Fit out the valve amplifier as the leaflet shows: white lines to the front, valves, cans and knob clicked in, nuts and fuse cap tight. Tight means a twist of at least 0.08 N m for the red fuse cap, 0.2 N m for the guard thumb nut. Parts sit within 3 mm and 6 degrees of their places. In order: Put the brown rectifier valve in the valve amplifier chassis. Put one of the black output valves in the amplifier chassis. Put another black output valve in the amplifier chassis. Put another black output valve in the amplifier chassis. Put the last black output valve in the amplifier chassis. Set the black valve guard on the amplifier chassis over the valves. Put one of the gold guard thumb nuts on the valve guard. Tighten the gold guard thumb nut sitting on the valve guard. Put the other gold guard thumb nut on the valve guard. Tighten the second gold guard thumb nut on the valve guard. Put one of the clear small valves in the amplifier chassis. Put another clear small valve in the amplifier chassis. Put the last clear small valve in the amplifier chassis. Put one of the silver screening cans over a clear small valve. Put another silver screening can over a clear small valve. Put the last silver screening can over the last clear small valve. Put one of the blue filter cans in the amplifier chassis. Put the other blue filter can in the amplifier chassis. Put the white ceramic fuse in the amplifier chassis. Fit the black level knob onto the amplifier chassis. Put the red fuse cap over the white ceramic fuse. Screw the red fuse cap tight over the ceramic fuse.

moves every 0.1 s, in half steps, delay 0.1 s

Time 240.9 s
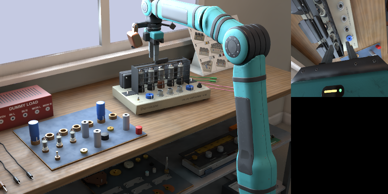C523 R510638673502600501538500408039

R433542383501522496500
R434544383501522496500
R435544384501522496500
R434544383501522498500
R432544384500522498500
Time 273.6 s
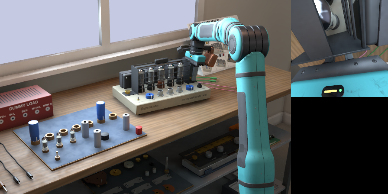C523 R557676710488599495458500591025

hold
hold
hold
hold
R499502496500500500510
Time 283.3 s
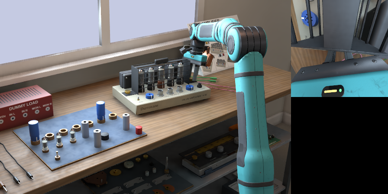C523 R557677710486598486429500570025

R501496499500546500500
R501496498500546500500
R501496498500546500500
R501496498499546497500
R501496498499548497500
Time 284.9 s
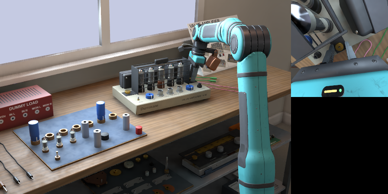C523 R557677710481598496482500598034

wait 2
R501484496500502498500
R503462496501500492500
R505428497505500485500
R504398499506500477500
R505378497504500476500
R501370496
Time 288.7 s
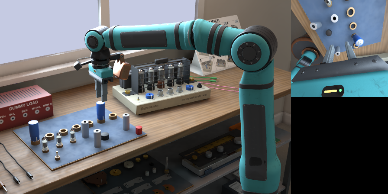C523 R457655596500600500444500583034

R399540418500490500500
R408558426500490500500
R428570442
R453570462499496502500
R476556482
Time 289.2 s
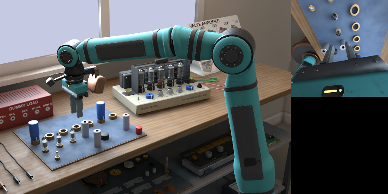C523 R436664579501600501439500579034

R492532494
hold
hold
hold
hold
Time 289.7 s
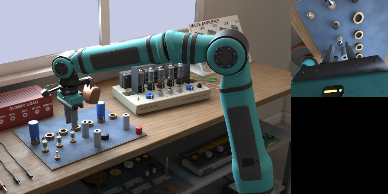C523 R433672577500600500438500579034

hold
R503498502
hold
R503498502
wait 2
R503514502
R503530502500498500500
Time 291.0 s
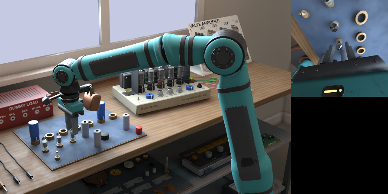C523 R433679577500600500437500578034

hold
hold
R503498500500500500465
hold
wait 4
R503472500
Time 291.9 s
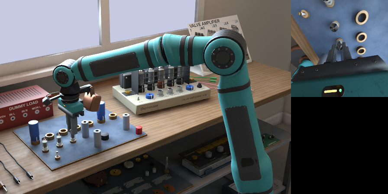C523 R433680577500600500437500578019

R503444500
R506412505
R514396511
R536398532499502502500
R558412552499504502500
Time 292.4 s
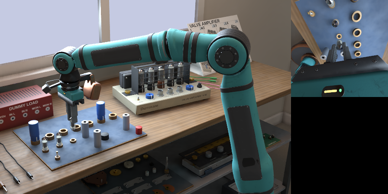C523 R434666578500600500437500578019

R584436575
R596458588500504500500
R604478594501504498500
R605490596501506498500
R607496597
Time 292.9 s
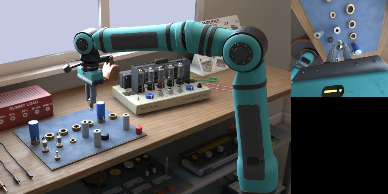C523 R449655593499600499439500580019

R607498598501504498500
R609498598501504498500
R608500596501506498500
R607500597
R607500598501504498500
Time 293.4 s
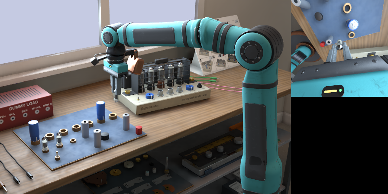C523 R474655615500600499443501582019

R607498599503504499500
R607500598503504499500
R608500598501506498500
R608500597
R606500597501506498500
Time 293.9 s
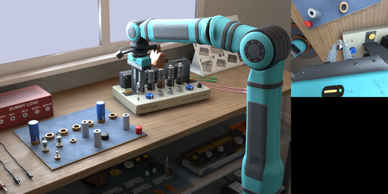C523 R496655636500600499445500584019

R607500596
R607500597503504499500
R607500596501504498500
R607500597501506498500
R607502597
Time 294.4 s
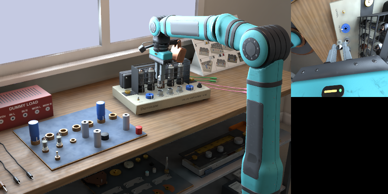C523 R519655656499600499448500585019

R604504595501504498500
R599508589501504498500
R577522571
R554530547
R528528523503502499500
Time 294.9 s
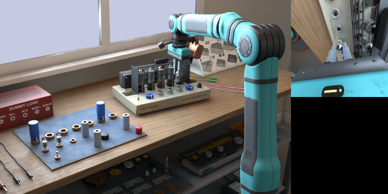C523 R537657674500600499450501587019

hold
hold
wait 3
R499498497
R497498496
hold
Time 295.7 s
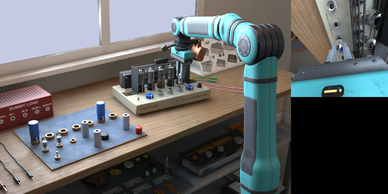C523 R541661677500600500451500587019

hold
hold
R500506496
R500518496
R499528497
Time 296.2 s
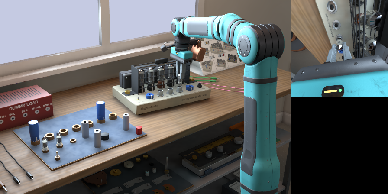C523 R540662677500600500451500587019

R499530497
R499530497
R501528498
R499524497
R499518497
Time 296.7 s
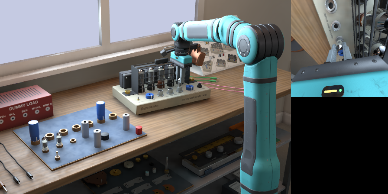C523 R540667677500600500451500587019

R499504497
R499496497
R499494497
hold
hold
R499494497500500500514
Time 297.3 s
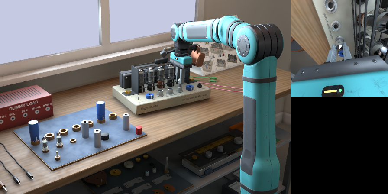C523 R540667677500600500451500587019

hold
hold
R502496497
hold
hold
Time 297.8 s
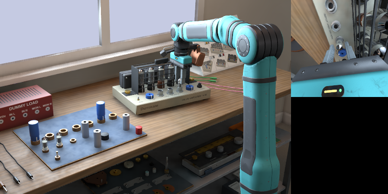C523 R540667677500600499451501587033

R499494497
R497474496
R493452492
R477440476502498501500
R455444457
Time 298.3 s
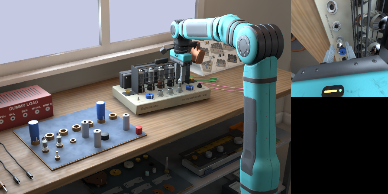C523 R540664676500600500451501587033

R430462433500498500500
R413480418500496500500
R405494409
R402502406500496500500
R401506405499496502500
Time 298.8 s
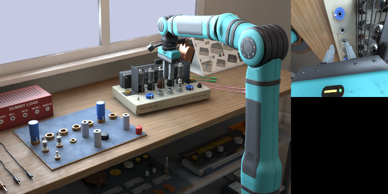C523 R524657662500600500449500586033

R398508405499496502500
R399508404499496502500
R398508405499496502500
R399508405499496502500
R401508405499496502500
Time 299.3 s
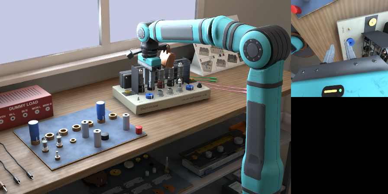C523 R502659642500600500447500585033

R401510406499496502500
R400510405499496502500
R399510406499496502500
R400508405500496500500
R399508406500496500500
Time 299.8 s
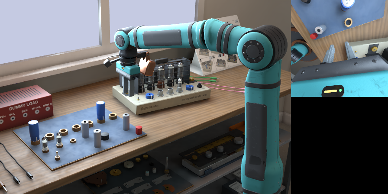C523 R481661622500600500444500583033

R400508406499496502500
R399510407499496502500
R400508406499496502500
R399510407497496500500
R400510407497496500500
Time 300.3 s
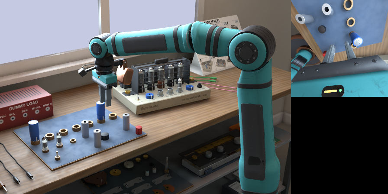C523 R459663603500600501442500581033

R400508406499496502500
R401508405499496502500
R400508406499496502500
R401510409499496502500
R403512409499496502500
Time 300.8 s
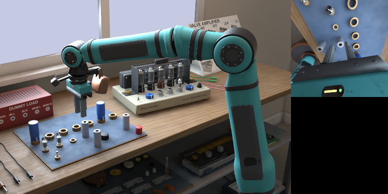C523 R438665583501600500440500580033

R410518416499496502500
R432528435
R455536457
R476528479
hold
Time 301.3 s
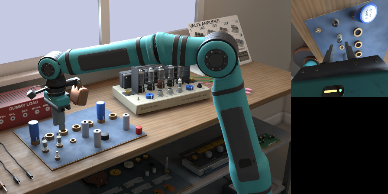C523 R422671568500600500438500578033

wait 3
R503498500
hold
R506496502
R506496502
hold
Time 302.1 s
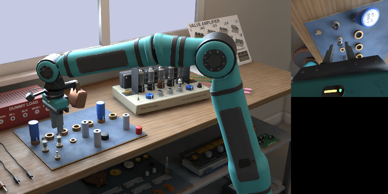C523 R422672568500600500438500578033

hold
hold
R503514500
R503530500500498500500
R502542501
R503540502
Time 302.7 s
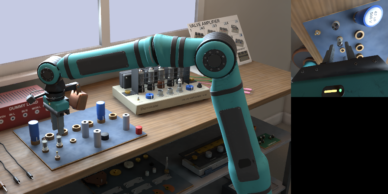C523 R422675568500600500438500578033

R503526503
hold
hold
R503498500
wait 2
R503496500500500500467
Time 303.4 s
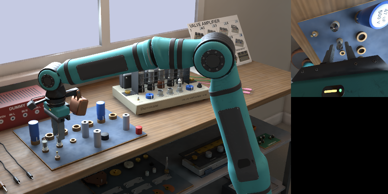C523 R422680568500600500437500578033

hold
hold
hold
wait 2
R503472500
R504446501
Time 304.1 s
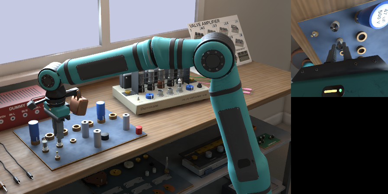C523 R422680568500600500437500578019

R512418510500502500500
R525406523
R551410546
R573424568500502500500
R591446585500504500500
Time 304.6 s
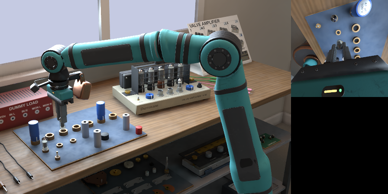C523 R425665571500600500438500578019

R599464594500506500500
R603478595
R604486597500504500500
R607490598501504498500
R606490599501504498500
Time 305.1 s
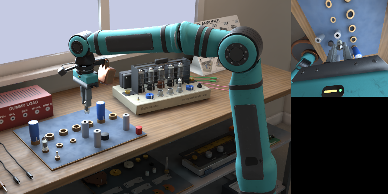C523 R447657593500600499440501580019

R606492598503506500500
R604492598
R605492597503504500500
R605490598501504498500
R606492600501504498500
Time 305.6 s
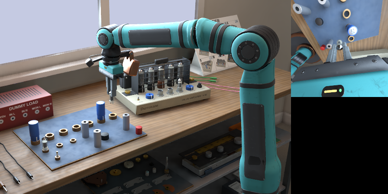C523 R467656611499600500443500582019

R606492600501506498500
R605492598
R606492597501504498500
R606492598501504498500
R605492599501504498500
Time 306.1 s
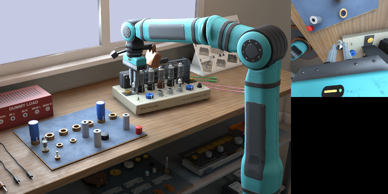C523 R491655634500600499446501584019

R604492597503506499500
R603492598
R604492598501504498500
R604496598501504498500
R600506593501504498500
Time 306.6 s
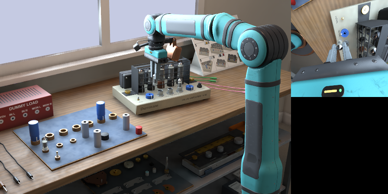C523 R513653655500600499449500586019

R592520585501504498500
R569536564501504498500
R545546542
R521536519
R508518507
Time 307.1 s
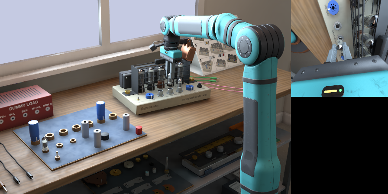C523 R529659670500600499451501587019

hold
hold
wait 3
R498498495
hold
hold
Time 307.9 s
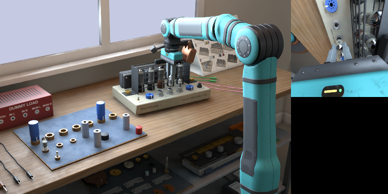C523 R529661671500600500451501587019

hold
hold
R499508497
R498518499
R500526500502500501500
R501528498
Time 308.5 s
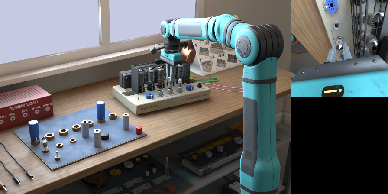C523 R529662670500600500451501587019

R501530498
R499528497
R499524497
R499518497
R499504497
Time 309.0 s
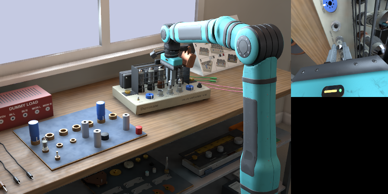C523 R529667670500600501451499587020

R499496497
R499494497
hold
hold
R499494497500500500514
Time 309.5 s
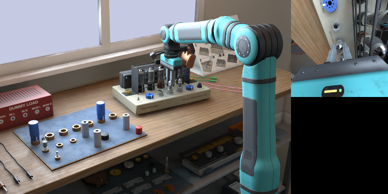C523 R529667670500600500451500587019

hold
hold
hold
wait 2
R502492497
R500474496
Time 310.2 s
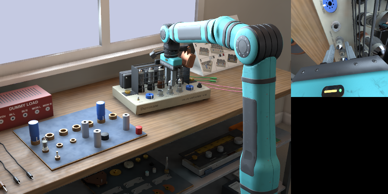C523 R529667670500600500451500587033

R494452490
R479442472
R462446449500498500500
R442464424
R430482405500496500500
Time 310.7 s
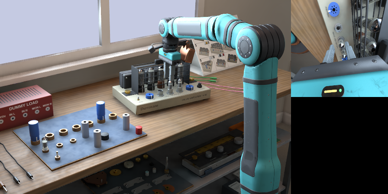C523 R526659667500600500451500587033

R419498396
R414506393499496502500
R412510393499496502500
R411512394499496502500
R411512395499496502500
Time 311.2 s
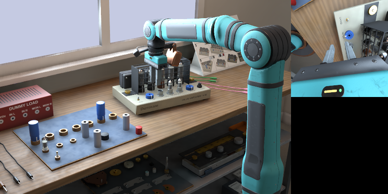C523 R509658646500600500449500586033

R411512397499496502500
R408512397499496502500
R408514398499496502500
R405514400499496502500
R404514401499496502500
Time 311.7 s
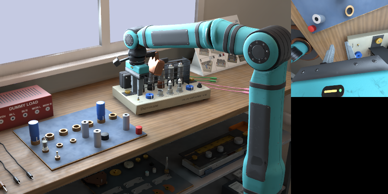C523 R492661627500600500446500584033

R403512404499496502500
R402512405499496502500
R402512406499496502500
R399512406499496502500
R398514409499496502500
